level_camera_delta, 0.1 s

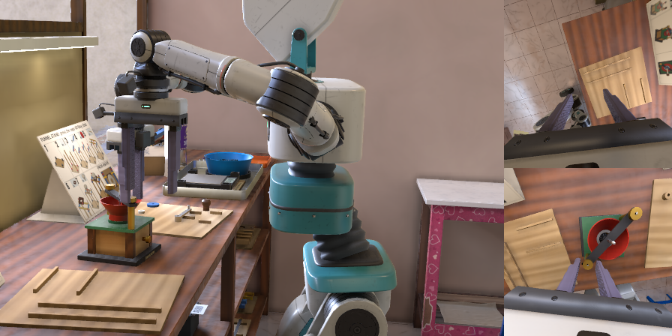R -276 404 1688, 1 100 0, 45 0 89, 38. L -183 299 1344, 0 100 0, -97 0 25, 75. Base. Camera 573, 1 19 98, 100 -3 0

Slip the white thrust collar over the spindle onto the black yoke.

R500474500500500500500 L500500500 B500500500
